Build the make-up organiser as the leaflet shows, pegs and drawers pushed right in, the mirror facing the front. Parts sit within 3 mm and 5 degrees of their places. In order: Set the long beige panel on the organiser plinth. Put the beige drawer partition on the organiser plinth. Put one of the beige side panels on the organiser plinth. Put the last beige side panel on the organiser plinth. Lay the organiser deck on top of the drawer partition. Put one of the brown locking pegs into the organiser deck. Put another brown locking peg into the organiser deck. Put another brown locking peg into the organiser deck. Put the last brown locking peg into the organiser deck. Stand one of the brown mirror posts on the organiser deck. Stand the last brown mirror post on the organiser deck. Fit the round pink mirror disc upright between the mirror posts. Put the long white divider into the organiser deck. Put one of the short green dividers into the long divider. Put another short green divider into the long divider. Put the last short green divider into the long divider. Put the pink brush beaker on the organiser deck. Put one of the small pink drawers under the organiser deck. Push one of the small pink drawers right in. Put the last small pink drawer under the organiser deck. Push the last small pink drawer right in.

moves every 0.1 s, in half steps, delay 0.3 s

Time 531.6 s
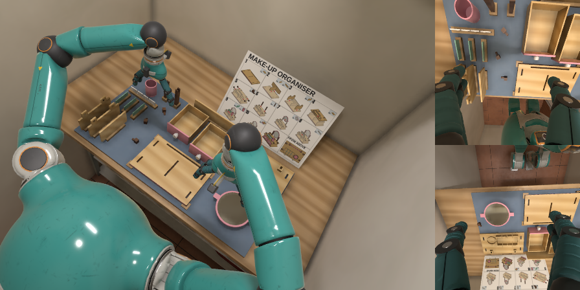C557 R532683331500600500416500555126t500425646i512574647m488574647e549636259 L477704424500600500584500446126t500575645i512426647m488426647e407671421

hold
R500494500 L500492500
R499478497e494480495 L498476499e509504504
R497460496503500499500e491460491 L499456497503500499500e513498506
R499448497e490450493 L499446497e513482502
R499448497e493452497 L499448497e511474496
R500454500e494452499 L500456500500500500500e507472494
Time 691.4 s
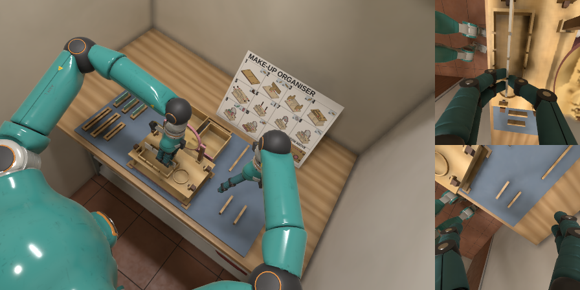C557 R555697338500600499599500512126t500419642i512580643m488579644e546638264 L495721368493599492555510583000t500507644i512493646m488493646e433655406

L499502502
L497508501
L497514501497502501500e500500500
L499516502
L499512502500500500500
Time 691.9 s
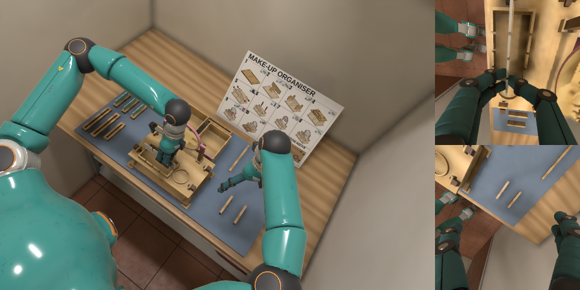C557 R555697338500600499599500512126t500419642i512580643m488579644e546638264 L495721368494600492555510583000t500507644i512493646m488493646e432656406

hold
L500502500
hold
hold
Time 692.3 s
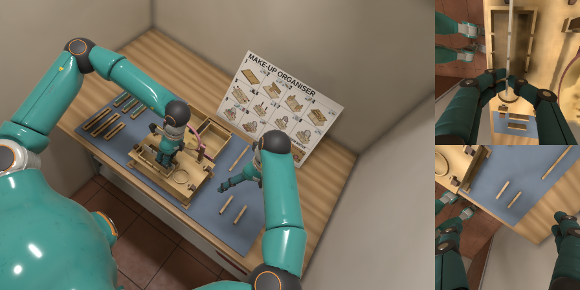C557 R555697338500600499599500512126t500419642i512580643m488579644e546638264 L495724368493599491555511583000t500507644i512493646m488493646e432656406

L500506500
L500512500
L500516500
L500514500
L500508500
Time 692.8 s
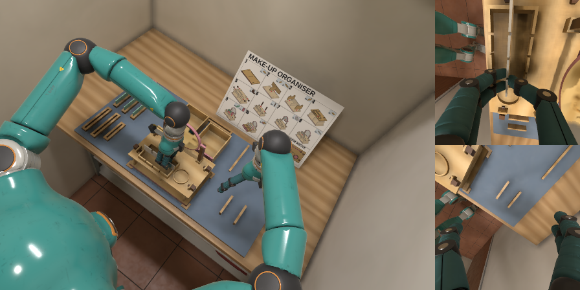C557 R555697338500600499599500512126t500419642i512580643m488579644e546638264 L495725368494599492555511583000t500507644i512493646m488493646e432657406

hold
hold
Lt500479488i500518491m500518491
Lt500493497i500506498m500506498
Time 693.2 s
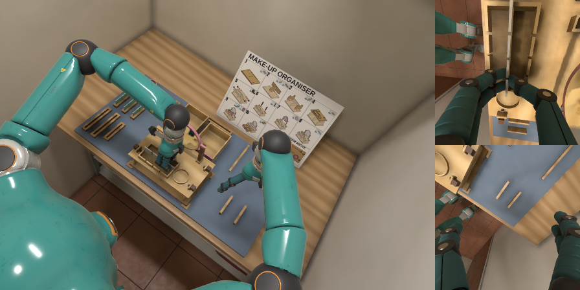C557 R555697338500600499599500512126t500419642i512580643m488579644e546638264 L495727368494599492555511583000t500507644i512493646m488493646e433658407

Lt500501500i500499500m500499500
Lt500502500i500498500m500498500
Lt500503499i500497499m500497499
Lt500503499i500496499m500496499
Lt500506500i500495500m500494500
Lt500505501
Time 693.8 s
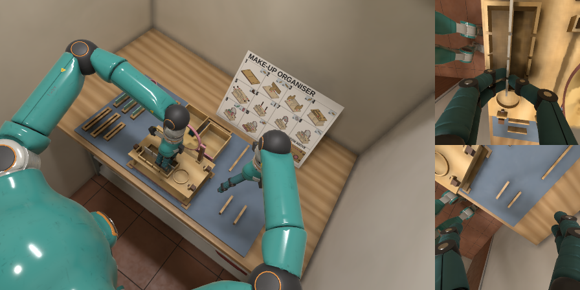C557 R555697338500600499599500512126t500419642i512580643m488579644e546638264 L495727368494599492555511583001t500509645i512491647m488492647e433658407

L500496500i500497501m500497501
L500474500
L496450503500502500500
L475436515500516500500
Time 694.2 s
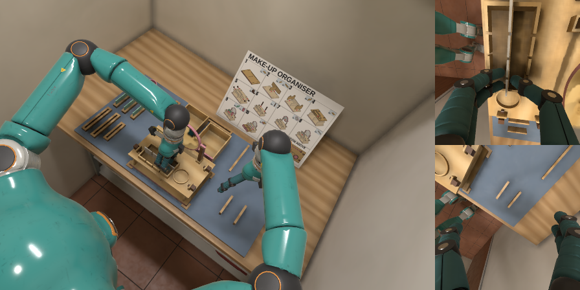C557 R555697338500600499599500512126t500419642i512580643m488579644e546638264 L495727368494599492555511583010t500514645i512487646m488487646e433658407

L451442530500530500500
L429478546500544500500
L419518559500554500500
L423538570500560500500
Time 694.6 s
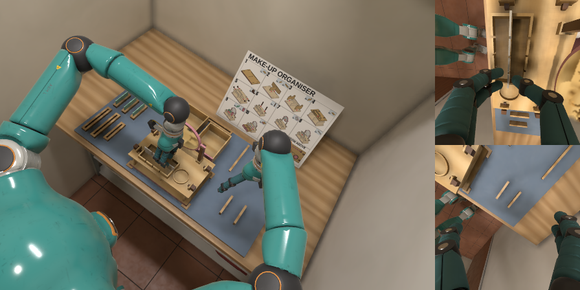C557 R555697338500600499599500512126t500419642i512580643m488579644e546638264 L493718369493599492559510580013t500515645i512486647m488485647e430654407

L435538578501562498500e417520516
L446538587501562498500e427518510
L456538594500562500500e439520507
L465540598500562500500
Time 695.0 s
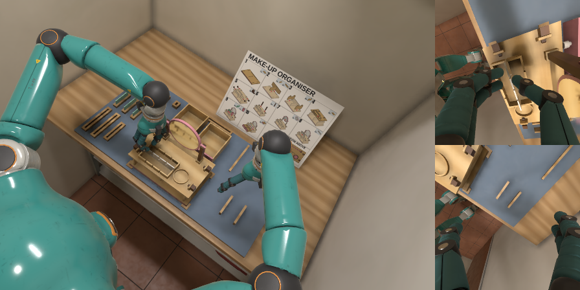C557 R555697338500600499599500512126t500419642i512580643m488579644e546638264 L477719382492600495585510552013t500515645i512486647m488485647e412657412

L470538601500562500500
L469536603501562498500
L470536601501562498500
L471536599501562498500
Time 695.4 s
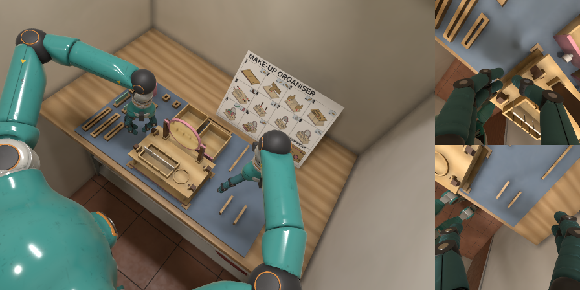C557 R555697338500600499599500512126t500419642i512580643m488579644e546638264 L467727401491600498599509510013t500515645i512486647m488485647e398661413

L473536591501558498500
L479536568500542500500
L488534539500526500500
L497522516e502500501
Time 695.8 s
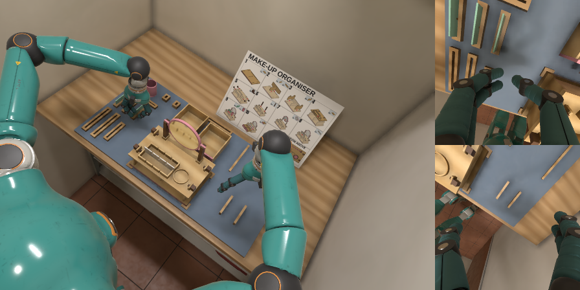C557 R555697338500600499599500512126t500419642i512580643m488579644e546638264 L461735423493600501593507465013t500515645i512486647m488485647e392666414

L500508504503504499500
hold
hold
L501512498
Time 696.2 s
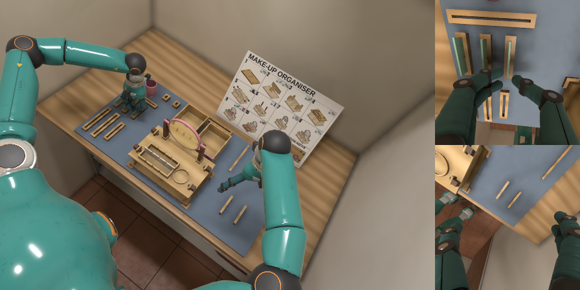C557 R555697338500600499599500512126t500419642i512580643m488579644e546638264 L457742434493600502583507445013t500515645i512486647m488485647e391668414

L501524498501500503500
L499528497
L498524499
L500516500
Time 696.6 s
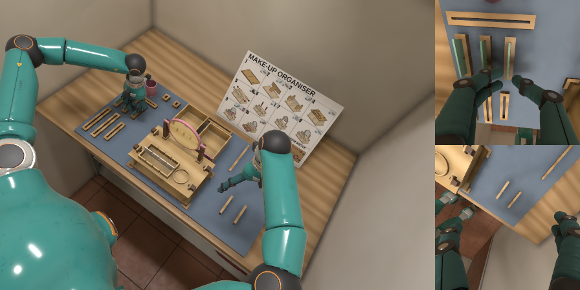C557 R555697338500600499599500512126t500419642i512580643m488579644e546638264 L458743434494600503583507445013t500515645i512486647m488485647e391668414

L500506500
hold
Lt500496500i500504500m500505500
Li500505500
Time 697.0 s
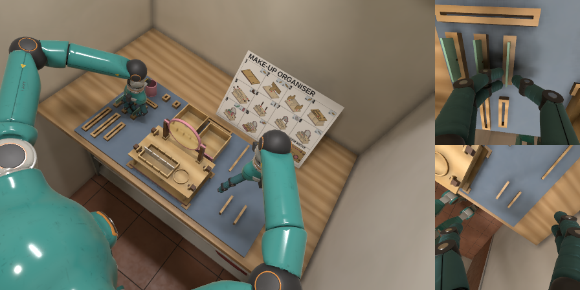C557 R555697338500600499599500512126t500419642i512580643m488579644e546638264 L458748433492600504583508445013t500515645i512486647m488485647e392670415

Lt500496500i500505500m500506500
Lt500496500i500505500m500506500
Lt500496500i500505500m500506500
Lt500496501i500505500
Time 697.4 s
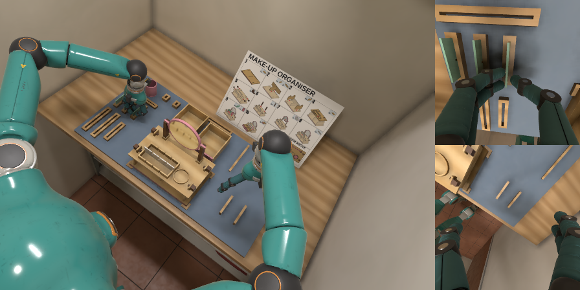C557 R555697338500600499599500512126t500419642i512580643m488579644e546638264 L458748433492600504583508445006t500512645i512489647m488489647e392670415

Lt500496498i500504498m500505498
Lt500484492i500512494m500513493
Lt500474483i500520488m500521487
Lt500472481i500522487m500524486
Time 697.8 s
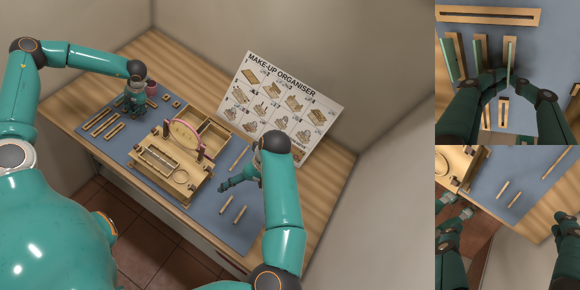C557 R555697338500600499599500512126t500419642i512580643m488579644e546638264 L458748433492600504583508445000t500510646i512493647m488493648e392670415

L501498498t500472482i500523488
L501488498
L503478499
L502472501
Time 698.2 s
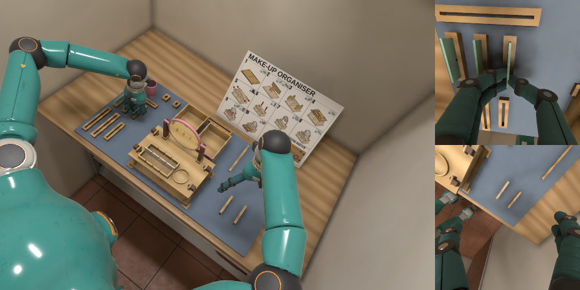C557 R555697338500600499599500512126t500419642i512580643m488579644e546638264 L457748433492600504583508445000t500508644i512494646m488494646e392670415

L500472500
L500482500
hold
hold
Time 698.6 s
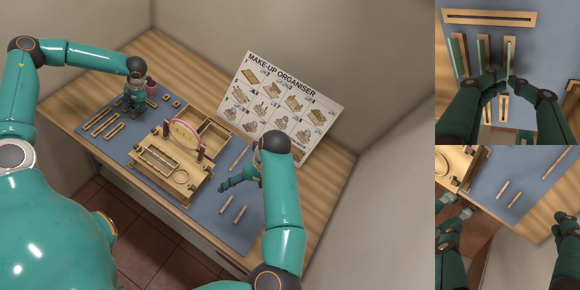C557 R555697338500600499599500512126t500419642i512580643m488579644e546638264 L458743433492600504583508445000t500507644i512494646m488494646e391668414

L500476500
L502450496
L508430477
L516424457
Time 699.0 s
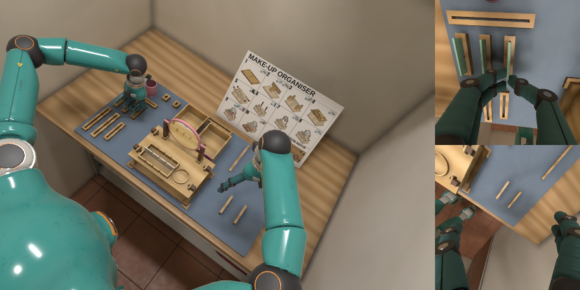C557 R555697338500600499599500512126t500419642i512580643m488579644e546638264 L458742433492600504583508445000t500507644i512494646m488494646e391668414

L524438431
L530460413500500500500e517478497
L533474403
L534478401
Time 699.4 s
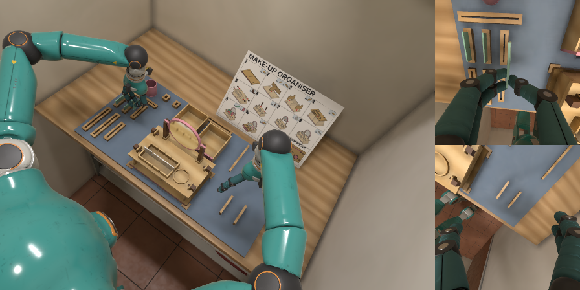C557 R555697338500600499599500512126t500419642i512580643m488579644e546638264 L460727427493600504583508445000t500507644i512494646m488494646e390664413

L533480403
L534478401498500499500
L534478401e551480495
L534478401
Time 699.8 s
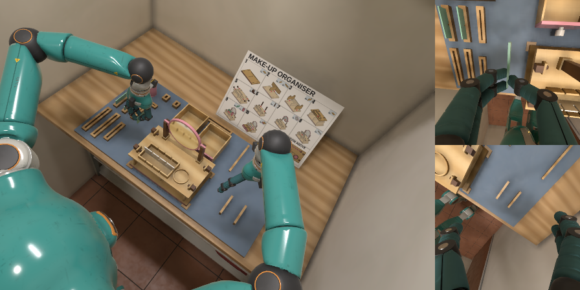C557 R555697338500600499599500512126t500419642i512580643m488579644e546638264 L467721406493600504583509445000t500507644i512494646m488494646e396660413

L532478404i500523487
L528482412
L522500435
L513516464
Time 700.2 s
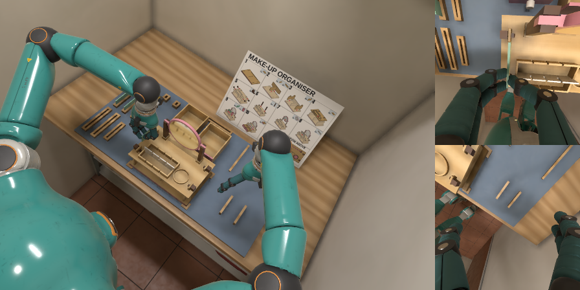C557 R555697338500600499599500512126t500419642i512580643m488579644e546638264 L474716384493600504583508445000t500507644i512494646m488494646e408657412

L504516486
L502506496499500497500
hold
hold
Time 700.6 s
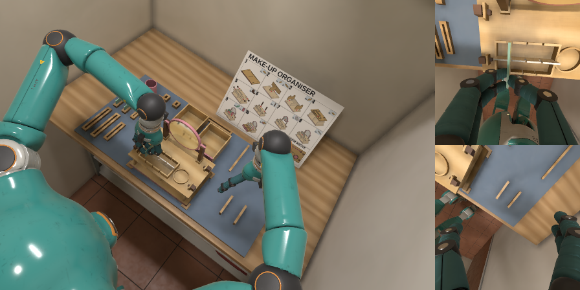C557 R555697338500600499599500512126t500419642i512580643m488579644e546638264 L478716372493600504583508445000t500507644i512494646m488494646e419655410

L499510502
L499520502501502503500
L499524502
L502520501
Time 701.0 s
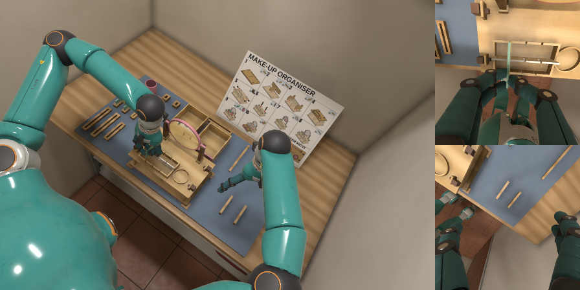C557 R555697338500600499599500512126t500419642i512580643m488579644e546638264 L478717372494600504583507445000t500507644i512494646m488494646e419656410

L500512500
hold
hold
hold
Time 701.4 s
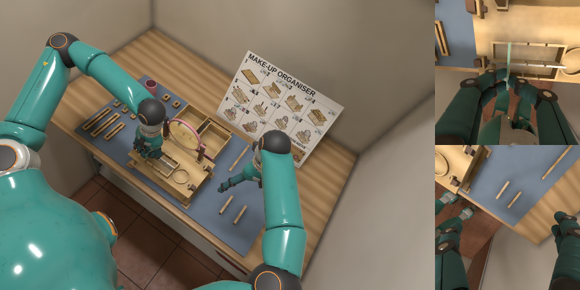C557 R555697338500600499599500512126t500419642i512580643m488579644e546638264 L478721373493600504582508444000t500507644i512494646m488494646e420658411

L501504498
L501508498501500503500
L500508500
L499504502
L499504502
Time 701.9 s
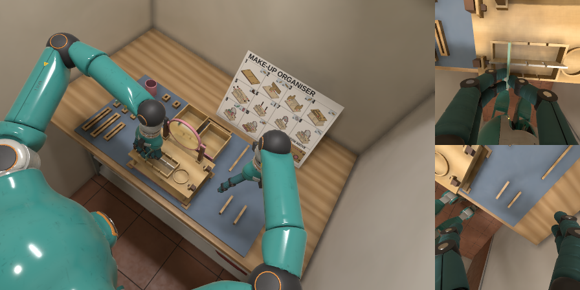C557 R555697338500600499599500512126t500419642i512580643m488579644e546638264 L478722372493600504582509444000t500507644i512494646m488494646e420658411

L500504500
hold
L498502499
L500504500
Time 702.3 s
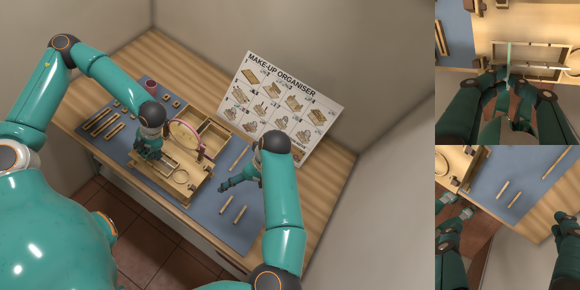C557 R555697338500600499599500512126t500419642i512580643m488579644e546638264 L478723373492600505582510444000t500507644i512494646m488494646e421659411

hold
L500504500
L500506500
hold
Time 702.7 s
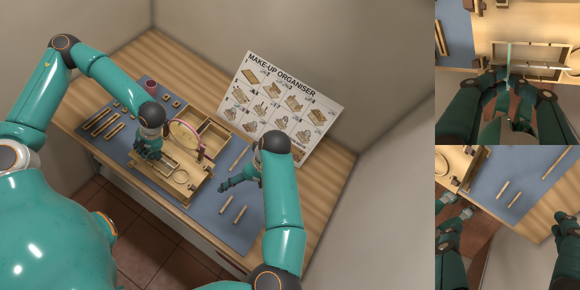C557 R555697338500600499599500512126t500419642i512580643m488579644e546638264 L478723372492600505582510444000t500507644i512494646m488494646e421659411

hold
L501496503
L501488503
L500490500
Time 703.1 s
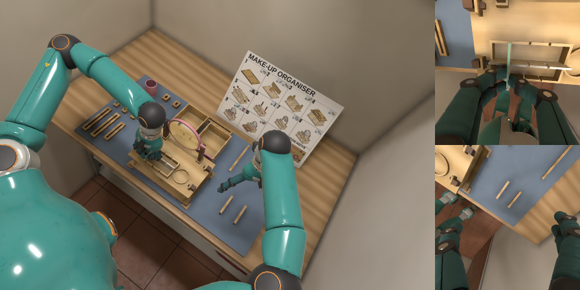C557 R555697338500600499599500512126t500419642i512580643m488579644e546638264 L478724372492600505582510444000t500507644i512494646m488494646e421659411

hold
hold
hold
L500502500
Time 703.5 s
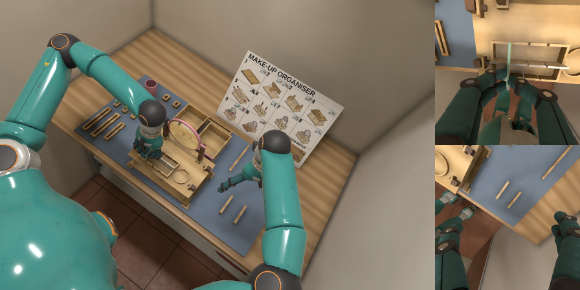C557 R555697338500600499599500512126t500419642i512580643m488579644e546638264 L478722372492600505582510444000t500507644i512494646m488494646e420658411

L499506502497498501500e498496499
hold
L500502500
L503502499
L504502497t500474483i500524486
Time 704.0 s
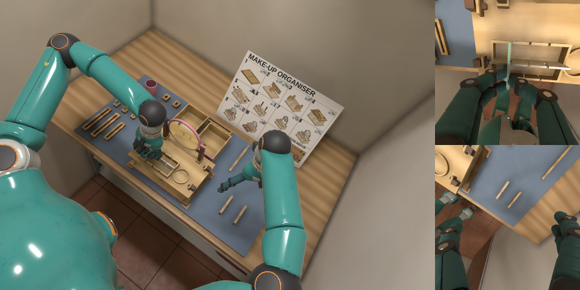C557 R555697338500600499599500512126t500419642i512580643m488579644e546638264 L478723373491600504583509445000t500507644i512494646m488494646e420658411

L501502498
L497502501
L499504502
L500506500
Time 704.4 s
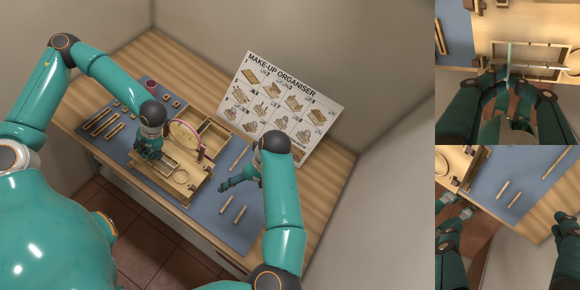C557 R555697338500600499599500512126t500419642i512580643m488579644e546638264 L478723372491600503583509445000t500508644i512494646m488494646e421658411

hold
L500502500
hold
hold
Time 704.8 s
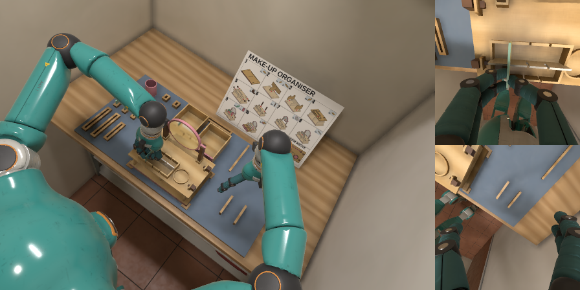C557 R555697338500600499599500512126t500419642i512580643m488579644e546638264 L478724372491600503583509445000t500508644i512494646m488494646e420658411

hold
L500506500
L500514500
L500516500
L500514500t500480488i500518490m500518491
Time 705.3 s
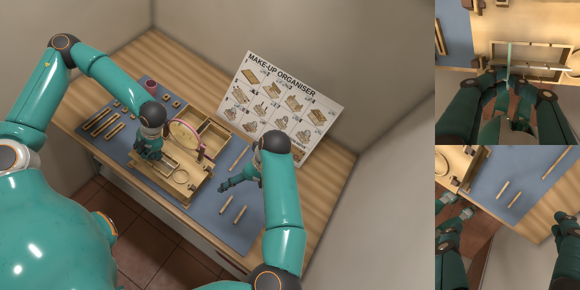C557 R555697338500600499599500512126t500419642i512580643m488579644e546638264 L478724372491600503583509445000t500508644i512494646m488494646e421658411

Lt500493497i500507498m500506498
L498504499t500501500i500499500m500499500
Lt500502500i500498500m500498500
Lt500502499i500497499m500496500
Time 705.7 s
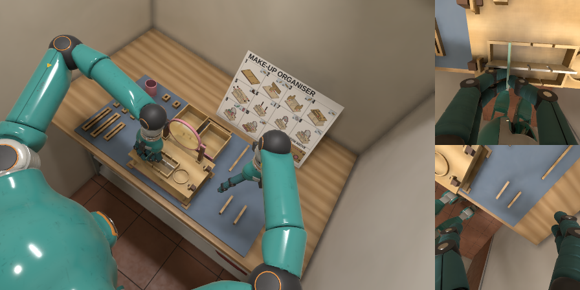C557 R555697338500600499599500512126t500419642i512580643m488579644e546638264 L478727372491600503583509445000t500508644i512494646m488494646e421660411

L500504500t500503499i500496499m500495500
Lt500506500i500493500m500491501
Lt500506501m500490501
L499498502t500503501i500496501m500490502
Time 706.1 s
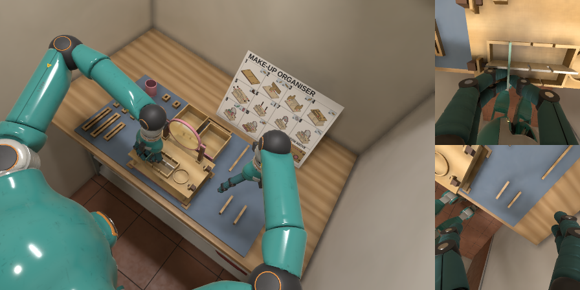C557 R555697338500600499599500512126t500419642i512580643m488579644e546638264 L478727372491600504583509445001t500511645i512492646m488493646e421660411

L498480504m500491502
L496458509m500495502
L485452531m500501500
L474462559m500504500
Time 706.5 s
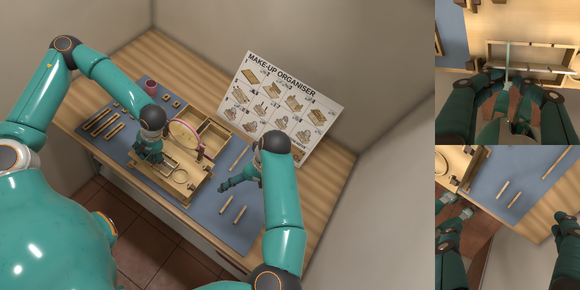C557 R555697338500600499599500512126t500419642i512580643m488579644e546638264 L478727372491600503583509445013t500516645i512486646m488486646e421660411

L465492579
L461518588
L460532589501500498500e429514506
L461532588e433510502
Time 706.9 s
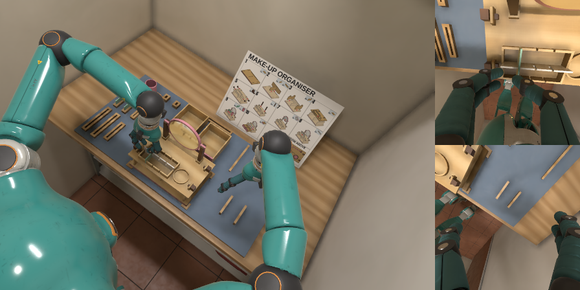C557 R555697338500600499599500512126t500419642i512580643m488579644e546638264 L475718379491600503583509445015t500516645i512485647m488483647e414657412

L461532588e441508499
L460532589e450514498
L460532589e453514497
L461532588e460510496
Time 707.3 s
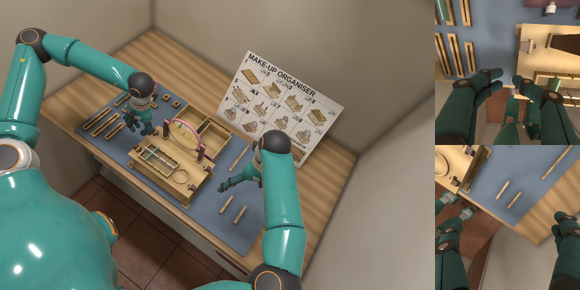C557 R555697338500600499599500512126t500419642i512580643m488579644e546638264 L467724398492600503583508445014t500516645i512485647m488485647e398660413

L461532588
L461532588
L463532584
L465530579501500498500
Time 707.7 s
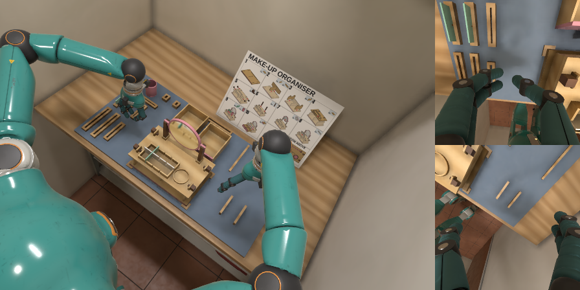C557 R555697338500600499599500512126t500419642i512580643m488579644e546638264 L458731417492600503583508445014t500516645i512485647m488485647e388663413

L475530557
L487530532
L497520512
L499508502
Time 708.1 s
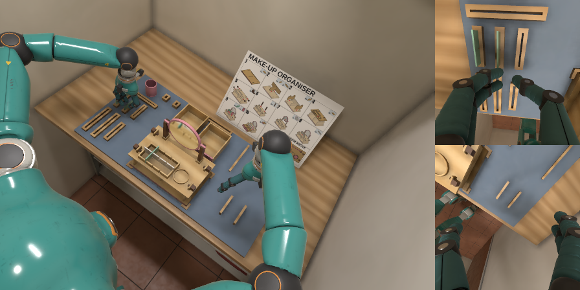C557 R555697338500600499599500512126t500419642i512580643m488579644e546638264 L450738435493600503583508445014t500516645i512485647m488485647e384665412

hold
hold
L500512500
L500524500500498500500
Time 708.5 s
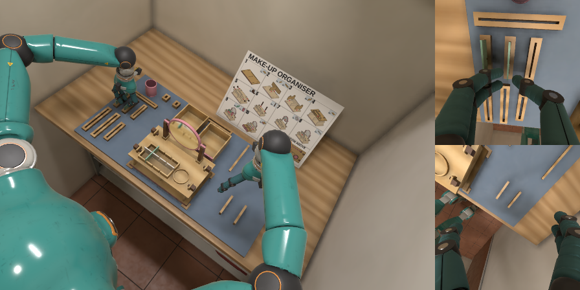C557 R555697338500600499599500512126t500419642i512580643m488579644e546638264 L448742440493600503583508445014t500516645i512485647m488485647e384667413

L501530498
L501526498
L500516500
L500504500
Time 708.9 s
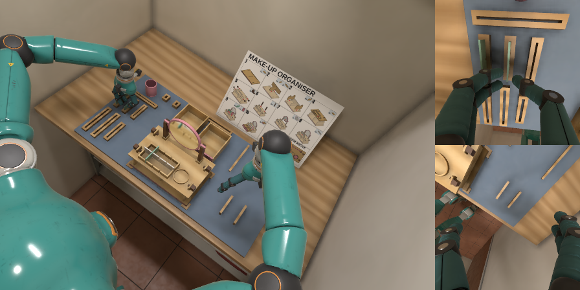C557 R555697338500600499599500512126t500419642i512580643m488579644e546638264 L448744440493600503583508445014t500516645i512485647m488485647e384668413

L500500500
Lt500497501i500504500m500505500
Lt500496501i500505500m500506500
Lt500496500i500505500
Lt500494500i500505500m500506500
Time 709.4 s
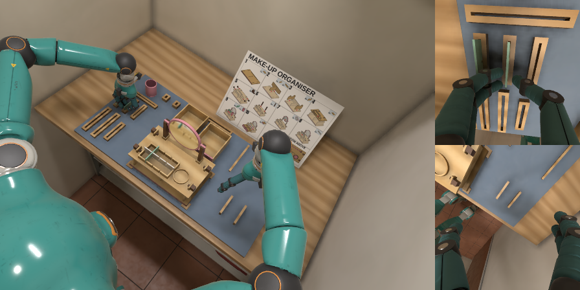C557 R555697338500600499599500512126t500419642i512580643m488579644e546638264 L448748439493600503583508445014t500516645i512485647m488485647e385669413

Lt500494500i500505500m500506500
Li500505500
L500498500t500495497i500504498m500505497
L500490500t500484491i500512494m500514493
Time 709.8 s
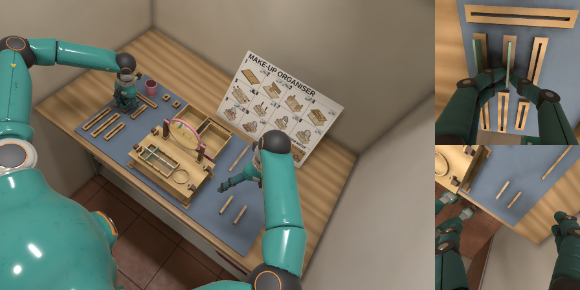C557 R555697338500600499599500512126t500419642i512580643m488579644e546638264 L448748439493600503583508445004t500512646i512490647m488491647e385669413

L500480500t500474483i500520488m500522487
L500472500t500471481i500522487m500524486
L500472500i500522488
L500482500
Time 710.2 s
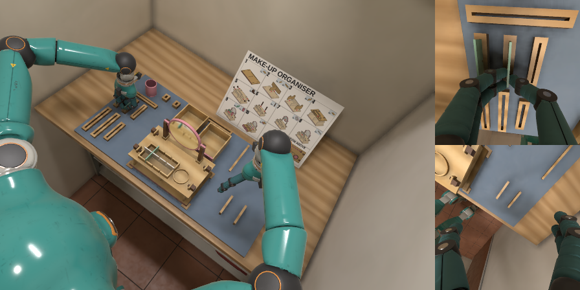C557 R555697338500600499599500512126t500419642i512580643m488579644e546638264 L448747439493600503583508445000t500509645i512493646m488493647e384669413

hold
hold
hold
L512490479
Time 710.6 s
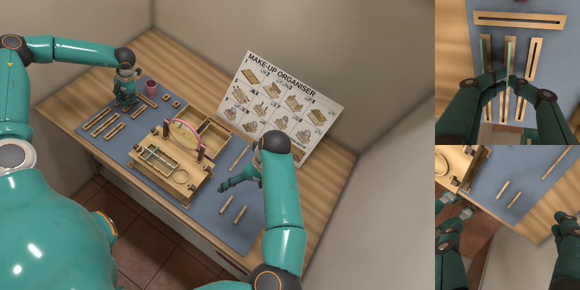C557 R555697338500600499599500512126t500419642i512580643m488579644e546638264 L448742439493600503583508445000t500507644i512494646m488494646e384667413

L524478454
L536464433e510484498
L540458419498500499500e520482500
L544456412e526484501
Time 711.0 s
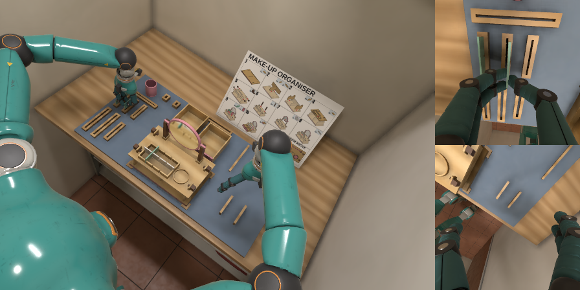C557 R555697338500600499599500512126t500419642i512580643m488579644e546638264 L450740436493600503583508445000t500507644i512494646m488494646e384667413

L545456409e532482502
L547456409
L548452412
L545456410
